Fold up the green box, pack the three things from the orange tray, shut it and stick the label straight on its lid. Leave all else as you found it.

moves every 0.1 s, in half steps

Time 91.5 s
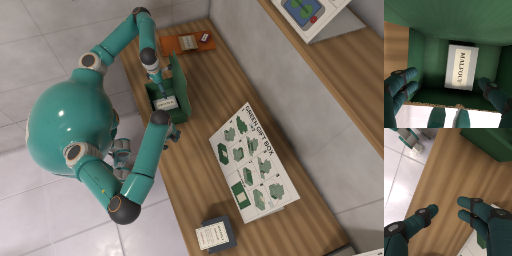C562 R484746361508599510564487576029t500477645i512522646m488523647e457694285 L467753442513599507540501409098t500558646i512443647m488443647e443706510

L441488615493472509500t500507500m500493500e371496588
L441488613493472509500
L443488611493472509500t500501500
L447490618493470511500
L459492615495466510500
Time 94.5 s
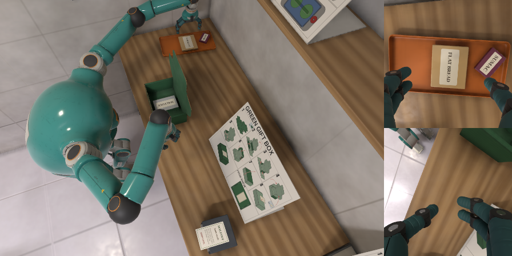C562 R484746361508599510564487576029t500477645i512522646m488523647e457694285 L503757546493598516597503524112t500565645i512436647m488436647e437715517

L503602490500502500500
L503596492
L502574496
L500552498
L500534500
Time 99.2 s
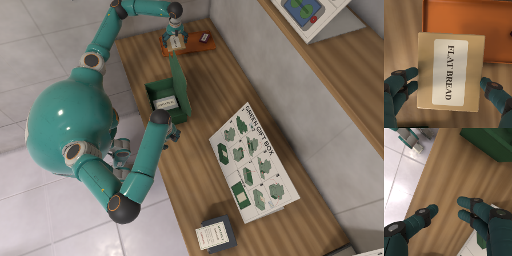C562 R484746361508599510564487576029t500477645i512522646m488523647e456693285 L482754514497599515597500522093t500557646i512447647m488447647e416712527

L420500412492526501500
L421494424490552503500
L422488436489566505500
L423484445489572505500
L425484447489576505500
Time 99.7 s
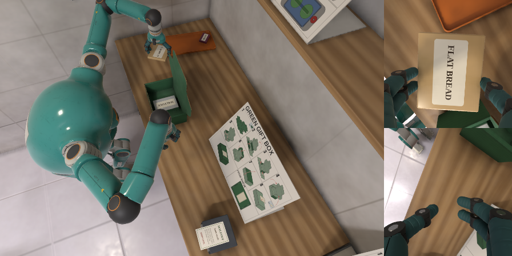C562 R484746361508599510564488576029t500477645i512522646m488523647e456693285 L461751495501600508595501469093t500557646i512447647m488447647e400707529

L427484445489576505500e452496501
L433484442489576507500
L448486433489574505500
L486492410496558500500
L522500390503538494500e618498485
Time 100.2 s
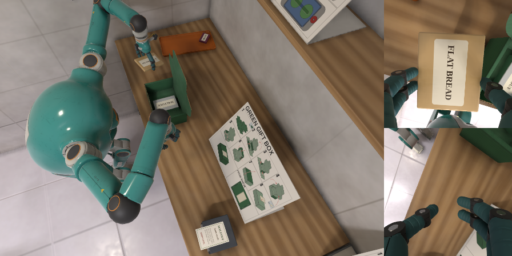C562 R484746361508599510564487576029t500477645i512522646m488523647e457694285 L450749475503600502560500420093t500557646i512447647m488447647e398707529

L545502380507528493500e654496466
L554504378507524491500e660494445
L553506382505522490500e648496425
L553506382505524490500e635496412
L553506382507524491500e620494401
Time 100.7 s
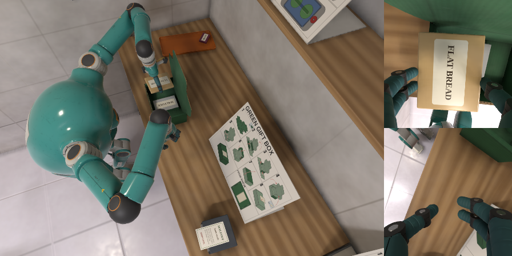C562 R484746361508599510564488576029t500477645i512522646m488523647e457693285 L465750443512599507539502408093t500557646i512447647m488447647e439705513

L548510392505522490500
L528530436
L508548483500504498500
L500556504
L500558502
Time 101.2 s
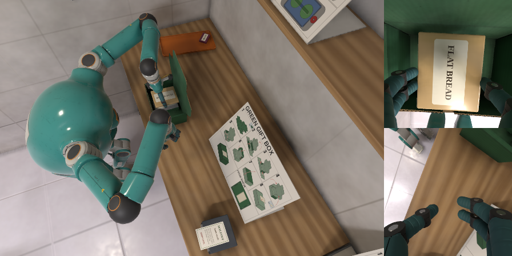C562 R484746362508599510564488576029t500477645i512522646m488523647e457694285 L470761431515598509532503405093t500557646i512447647m488447647e453709500

L502558500
L500554500
L500542502
L500528502
L500520500
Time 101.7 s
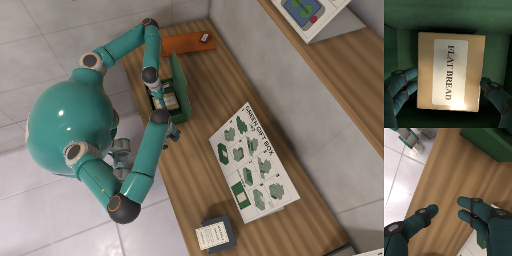C562 R484746361508599510564487576029t500477645i512522646m488523647e457694285 L470773431515598508532503405093t500557646i512447647m488447647e455717501

L500516500e500502502
L500508500
L500506500500500500500
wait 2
Lt500487501i500511501m500511501
L500502502t500496500i500503500m500503500
L500488502t500501500i500499500m500499500
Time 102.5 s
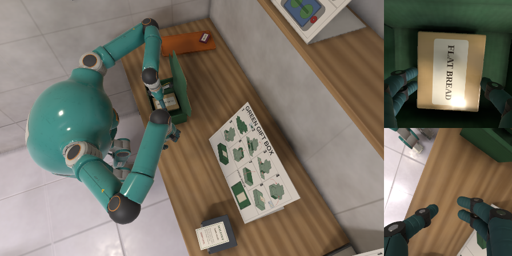C562 R484746361508599510564487576029t500477645i512522646m488523647e457694285 L470774431516598508532503405094t500558645i512447647m488446647e455717501

L500470500t500502500i500498500m500498500
L500446500t500503500i500497500m500497500
L500430500t500504500i500495500m500496500
L500426500t500508500i500490500m500490500
L495430508500498500500t500498501i500505500m500505500
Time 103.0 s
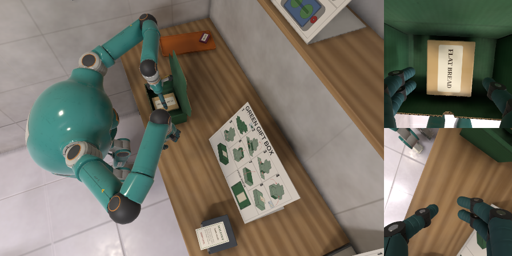C562 R484746361508599510564487576029t500477645i512522646m488523647e457694285 L470759431516598508532503405106t500564645i512441647m488440647e453709500

L477452548498494504500t500483500i500512500m500511500
L459476591495488508500t500483500i500511500m500511500e416490585
L449488612493484509500i500511500m500511500e389496594
L447488614493484509500t500496500i500511500m500512500e371500590
L450488610495484510500t500498500i500510500e362500575
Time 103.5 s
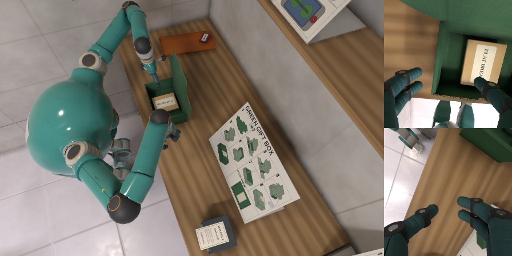C562 R484746362508599510564487576029t500477645i512522646m488523647e457694285 L461751451510599505541500409079t500549646i512453647m488452647e429707520

L452488610495484512500t500496500i500505500m500505500e356500559
L453490614495484512500t500492500i500503500m500503500
L463492615495480510500t500501500i500503500m500503500
L504500605500468504500t500495500i500508499m500508499
L549510597506454499500t500499500i500501500m500501500
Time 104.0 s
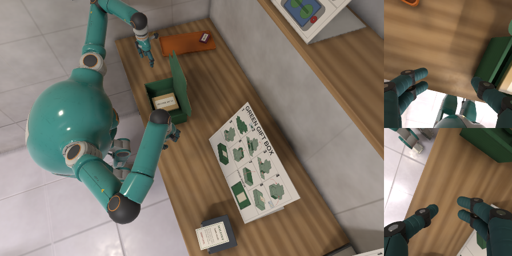C562 R484746361508599510564487576029t500477645i512522646m488523647e457694285 L450749483502600501560499420065t500545646i512463647m488462647e393706529

L580518586511448495500t500491499i500504499m500504499
L596520573513446491500t500498500i500496500m500497500
L600522568513446491500t500499500i500497500m500497500
L593520561511450491500
L561514538507468493500
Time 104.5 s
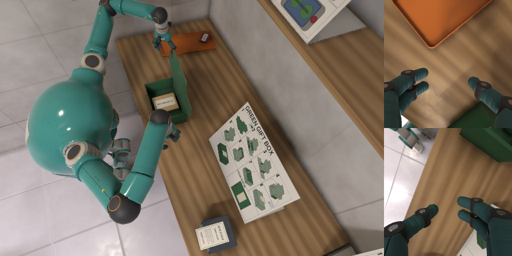C562 R484746361508599510564487576029t500477645i512522646m488523647e457694285 L474754505504599511590501457061t500540646i512462646m488462646e405710529

hold
hold
hold
hold
hold
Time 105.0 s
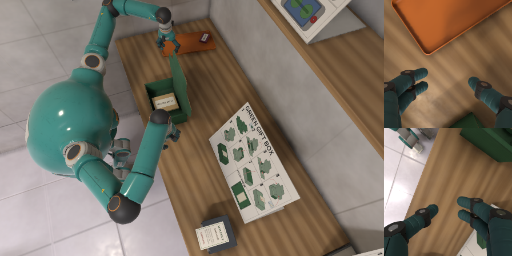C562 R484746361508599510564487576029t500477645i512522646m488523647e457694285 L476755506505599513592500462062t500540646i512461646m488461646e406710529

L502500498
L504500498
hold
hold
hold
L498500502
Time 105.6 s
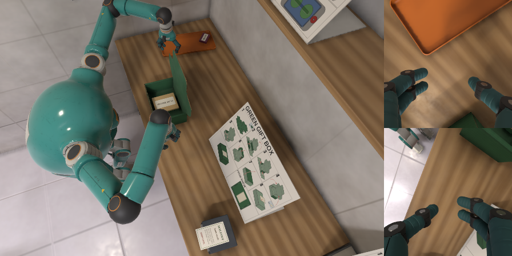C562 R484746361508599510564487576029t500477645i512522646m488523647e457694285 L477755506506599513592500462062t500540646i512461646m488461646e407711529

L496500502 B500500499
L494500503500498500500 B500500497
L491500505 B500501494
L487500507500498500500 B501502493
L485500511500496500500 B501502491
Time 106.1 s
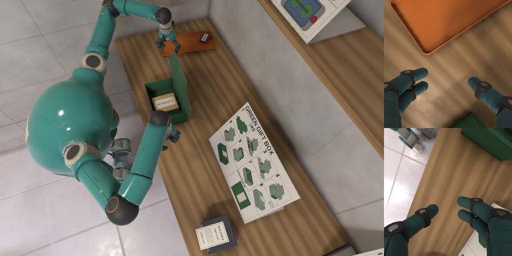C562 R484746360508599510565487575029t500477645i512522646m488523647e455694284 L477755506506599513592500462062t500540646i512461646m488461646e407710529

L483500512500494500500 B501502490
L479500510 B501502489
L477500512500496500500 B501502488
L476500516500494500500 B501502486
L474500516500494500500 B501503485
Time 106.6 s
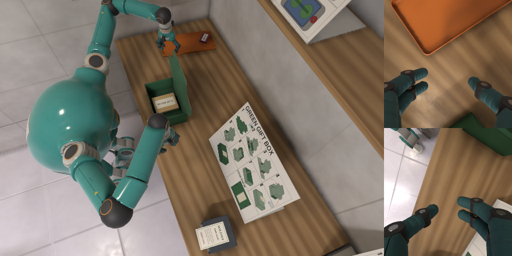C562 R483746356508599509569487572029t500477645i512522646m488523647e451694282 L477755506506599513592500462062t500540646i512461646m488461646e406708530

L472500515500494502500 B501503484
L470500517500492502500 B501503483
L470500517500492500500 B502503483
L470500517500494500500 B502503483
L470500519500494500500e464498503 B502503483
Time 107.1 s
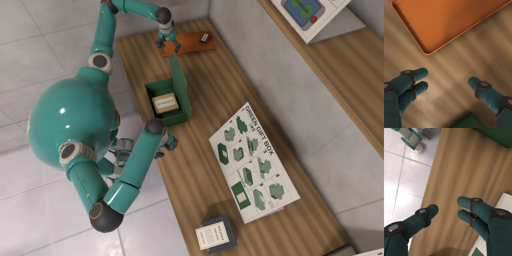C562 R481746351509599509573487567029t500477645i512522646m488523647e444694279 L476755506505599513592500462062t500540646i512461646m488461646e406706530

L470500517500492500500 B501503483
L472500517500492500500 B501503483
L470502517500494500500 B501503483
L472500515500494500500 B502503485
L474500516500494500500 B502503485
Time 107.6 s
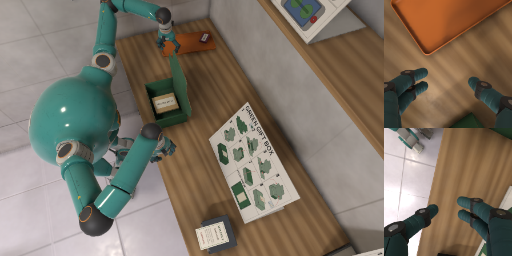C562 R479746347510599508577487562029t500477645i512522646m488523647e437694276 L476755506506599513593500462062t500540646i512461646m488461646e406705530

L477500514500494502500 B501503486
L477500512500494502500 B501502487
L479498512500496500500 B501502488
L483500510500496500500 B501502490
L487500509 B501502492
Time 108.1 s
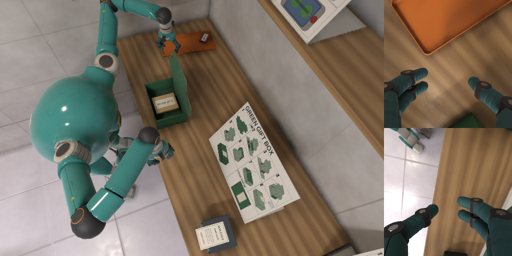C562 R477746343510599508580487559029t500477645i512522646m488523647e432694275 L476755506505599513593500462062t500540646i512461646m488461646e406704529

L489500507500498500500 B500501493
L491500505500498500500 B500501494
L492500503500498500500 B500501496
hold
hold
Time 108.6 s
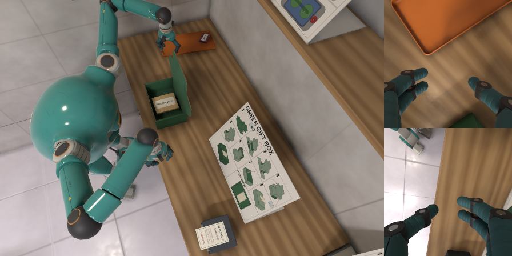C562 R476746342510599507581487557029t500477645i512522646m488523647e430694275 L476755506505599513592500462062t500540646i512461646m488461646e406704529

hold
hold
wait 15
L541498538504500500500
L579494578506500501500
L594496591508500501500
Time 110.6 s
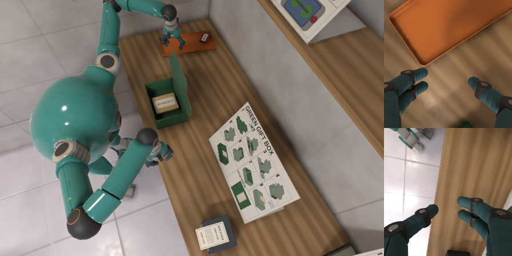C562 R476746342510599507581487557029t500477645i512522646m488523647e430694275 L485754515505599515592501462062t500540646i512461646m488461646e412704529

L596494591510500501500
L594494591510500499500
L594494591510498499500
L596494591510498499500
L592494587510500499500
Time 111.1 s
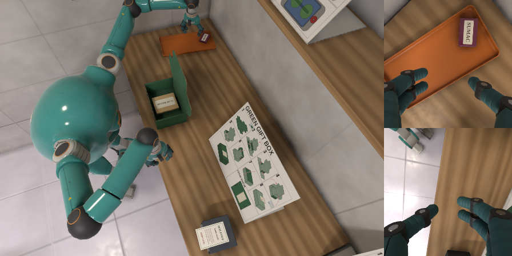C562 R476746342510599507581487557029t500477645i512522646m488523647e430694275 L511752540504598522593504463062t500540646i512461646m488461646e435710527

L579494576510500499500
L564494562508500499500e580514461
L557494554508500499500
L539494536
L517500514
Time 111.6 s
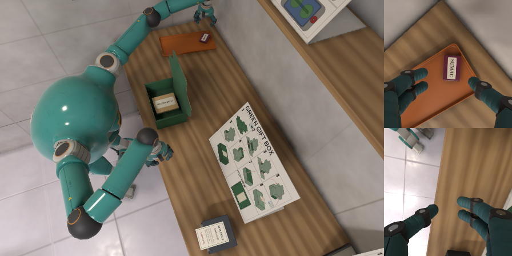C562 R476746342510599507581488557029t500477645i512522646m488523647e430694275 L527751557504596527593506464062t500540646i512461646m488461646e457714516

hold
hold
hold
hold
L500500502
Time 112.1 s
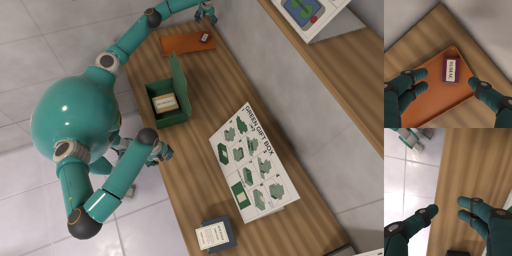C562 R476746342510599507581487557029t500477645i512522646m488523647e430694275 L528751557505596528593506463062t500540646i512461646m488461646e457714516

hold
L500498502
hold
L500500500
hold
L500514500
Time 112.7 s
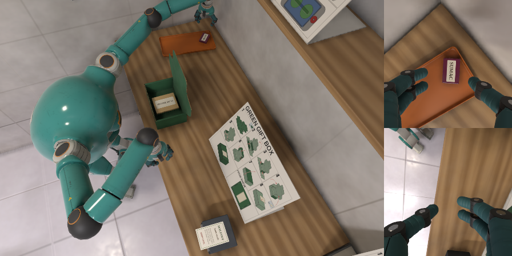C562 R476746342510599507581487557029t500477645i512522646m488523647e430694275 L528751557505596528593506463062t500540646i512461646m488461646e457714516

L502550500500498500500
L504584500
L504598500500498500500
L502592500500498500500
L502570498
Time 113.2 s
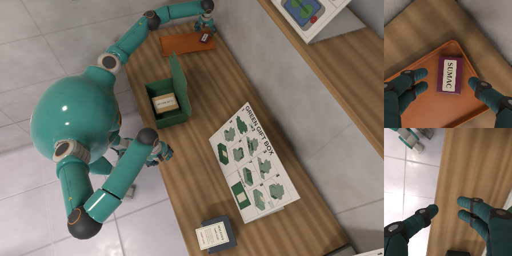C562 R476746342510599507581487557029t500477645i512522646m488523647e430694275 L528772558504596528594507465062t500540646i512461646m488461646e455720519

L500550498
L500532500
L500520500
hold
hold
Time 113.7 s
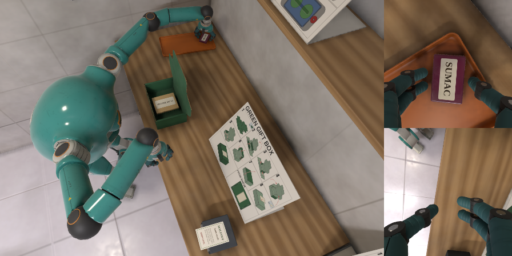C562 R476746342510599507581487557029t500477645i512522646m488523647e430694275 L528779557505596528594506466061t500540645i512461646m488461646e454723520

L500506500
Lt500495500i500505500m500505500
hold
Li500505500m500505500
Lt500495500i500505500m500505500
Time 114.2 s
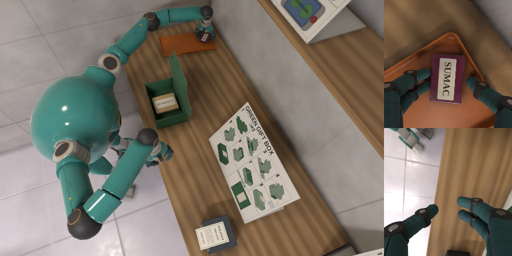C562 R476746342510599507581487557029t500477645i512522646m488523647e430694275 L529779557505596528594505466054t500537645i512466646m488466646e454723520

L498506502t500495500i500505500m500505500
Li500505500m500505500
Lt500495500i500505500m500505500
Lt500495500i500505500m500505500
Lt500498500i500501500m500501500
Lt500492499i500505499m500505499
Lt500485497i500509498m500509498
Lt500482496i500512497m500512497
L498504502
L498496502t500482496i500513497m500513497
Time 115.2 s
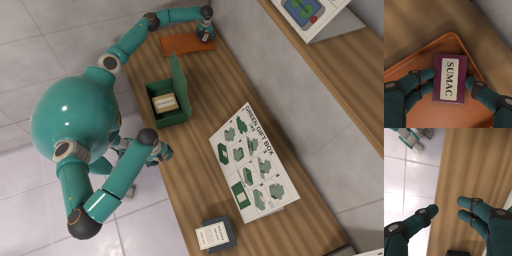C562 R476746342510599507581487557029t500477645i512522646m488523647e430694275 L529779557505596528594505465045t500533645i512472646m488471647e455723520

L498484502
L500460500t500483496
L500438500i500510498m500515496
L500422500
L500414498
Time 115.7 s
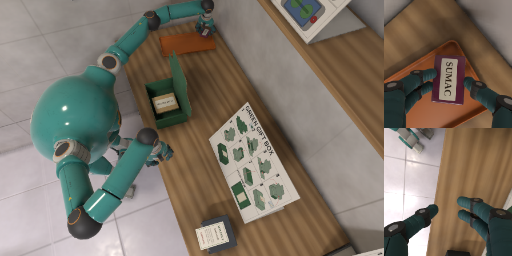C562 R476746342510599507581487557029t500477645i512522646m488523647e430694275 L528767557504596528594506465042t500532645i512475646m488470647e456719518

L500408498
L498418500
L498454500
hold
hold
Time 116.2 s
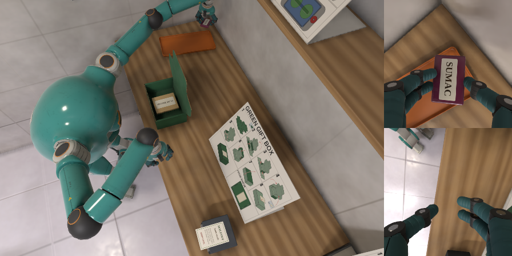C562 R476746342510599507581488557029t500477645i512522646m488523647e430694275 L528751557504596528594506465042t500532645i512475646m488470647e459714515

hold
L484500474498506500500
L467500449496514502500
L453500441494518501500
L447500427492520501500
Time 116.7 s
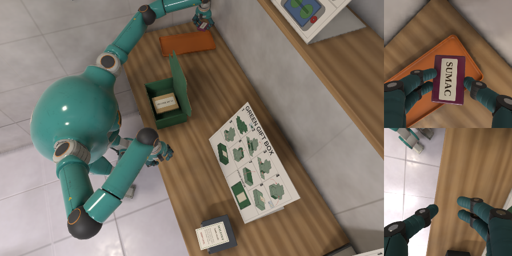C562 R476746342510599507581487557029t500477645i512522646m488523647e430694275 L522751548506596526590506457042t500532645i512475646m488470647e448713522

L438500414492524501500
L434500407490526501500
L433500405490526503500
L435500405490526503500
L435500405490528503500
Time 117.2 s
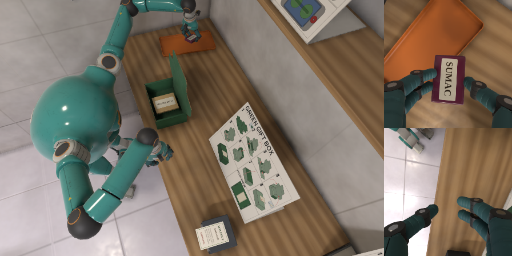C562 R476746342510599507581488557029t500477645i512522646m488523647e430694275 L505751523510598517577504437042t500532645i512475646m488470647e428707528

L435500405490528503500e453490508
L436500410490526503500e459494506
L457500442492516501500e476500504
L484500478e492502501
hold
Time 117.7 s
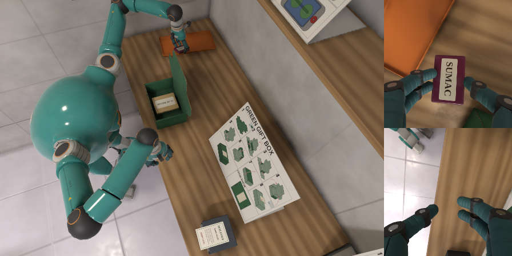C562 R476746342510599507581488557029t500477645i512522646m488523647e430694275 L493751505511599510565500424042t500532645i512475646m488470647e419706529

L502500500498500502500
Li500508498m500516495
hold
B497497507
B492491520
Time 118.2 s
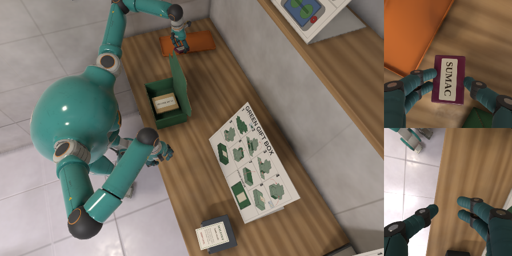C562 R476746342510599507581488558029t500477645i512522646m488523647e431694275 L492751506510599509565500424042t500532645i512475646m488470647e418706529

B486485535
B481479548
B478474558
B475470566
B473468570
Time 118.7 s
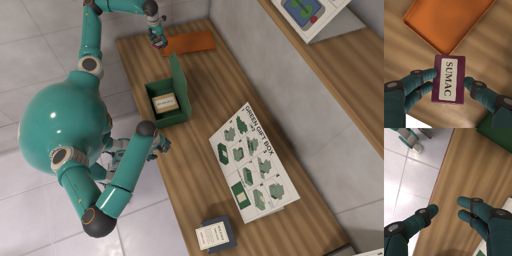C562 R474746351508599509568488572029t500477645i512522646m488523647e442694276 L458751514508599511579500438042t500532645i512475646m488470647e381706523

B473468570
B475470568
B477473563
B480477553
B484482540
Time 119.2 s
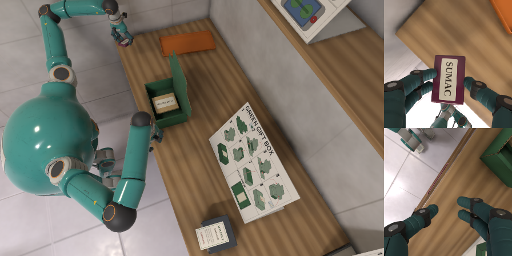C562 R467746360506599511549488586029t500477645i512522646m488523647e455694280 L413751514506599512591500459042t500532645i512475646m488470647e336706505

B489488528
B495495512
hold
hold
hold
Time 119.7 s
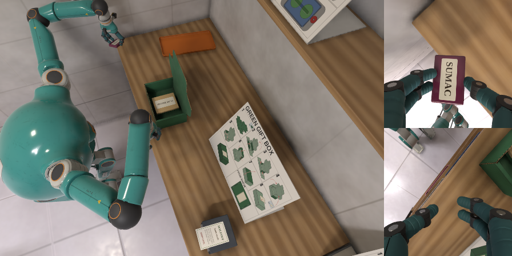C562 R466746362505599511544488589029t500477645i512522646m488523647e458694281 L404751514505599513593500464042t500532645i512475646m488470647e327706500

hold
L541496468498520504500
L586492438493540505500
L603492425493546507500
L601492425493546507500
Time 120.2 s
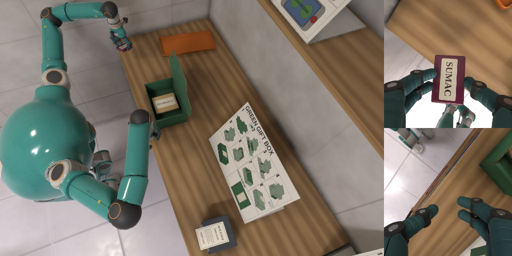C562 R466746362505599511544488589029t500477645i512522646m488523647e458694281 L418750503504600508582502443042t500532645i512475646m488470647e344709505

L599492425493546505500
L600492423493546505500e623510495
L596494419494542503500e618508485
L587494412496536502500e609506476
L576500401500528498500
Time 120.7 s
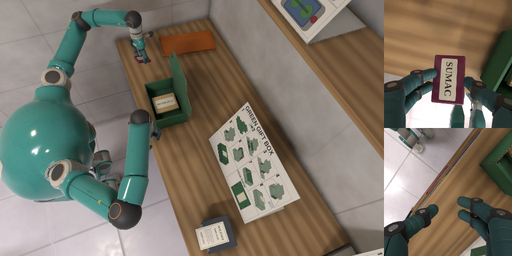C562 R466746362505599511544488589029t500477645i512522646m488523647e458694281 L445748481501600501553500415042t500532645i512475646m488470647e377712503

L564502394507518493500
L558506391507512491500
L557506389507512491500e575486455
L555506389507514491500e571480448
L555504389507514489500e574482439
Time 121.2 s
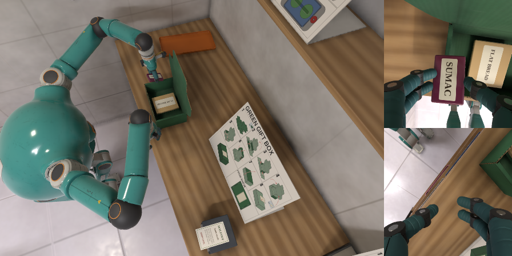C562 R466746362505599511544488589029t500477645i512522646m488523647e458694281 L462750451508599507540503408042t500532645i512475646m488470647e400710492

L557506389505512490500
L552510398505510490500
L530534437505508494500
L510558479
L500570502498500498500
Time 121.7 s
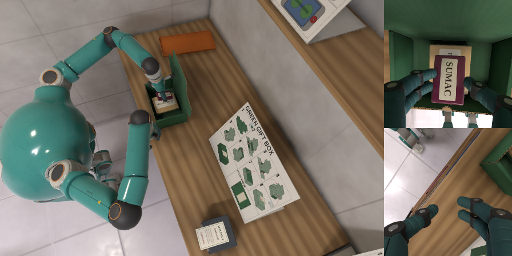C562 R466746362505599511544487589029t500477645i512522646m488523647e458694281 L472757431514598511532506405042t500532645i512475646m488470647e415712479

L500570504
L500552502
L498534500
L498522500
L500522500i500507499m500517495
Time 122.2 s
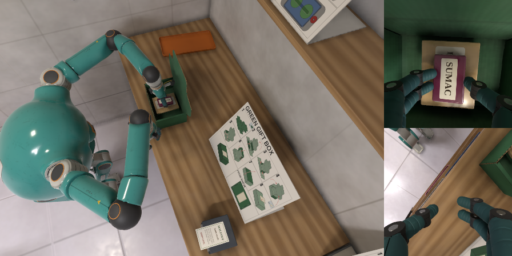C562 R466746362505599511544487589029t500477645i512522646m488523647e457694281 L472769431516598510533505406042t500532645i512475645m488470647e415718481

L502516500
hold
hold
R522484522511500507500 Lt500492498i500503500m500509498
R544466542525498512500 L500508502t500499500i500501500m500501500
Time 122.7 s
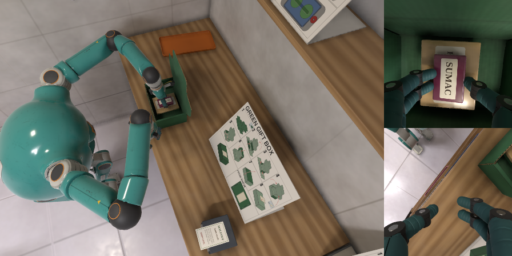C562 R467744364503599515544485588029t500477645i512522646m488523647e458694281 L472770431516598511533505406042t500532645i512475645m488470647e415719481

R554460549529498515500 L500496502t500502500i500499500m500499500
R552460549529498515500 L500478502t500502500i500497500m500497500
R549458551529498515500 L500456500t500503500i500495501m500496500
R549458551529498513500e514506521 L500442500t500508500i500489501m500492500
R550462549531502515500e516508524 L500438500t500507500i500488501m500492500
